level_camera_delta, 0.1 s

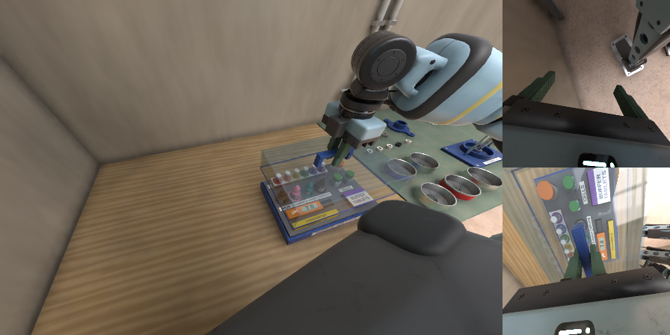R 204 279 308, 0 100 0, 32 0 -95, 16. L -194 919 -332, -14 94 30, 96 21 -19, 110. Base. Camera 1269, 0 71 70, 100 0 0

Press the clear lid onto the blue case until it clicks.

R503500500500500500493 L500500500 B500500500
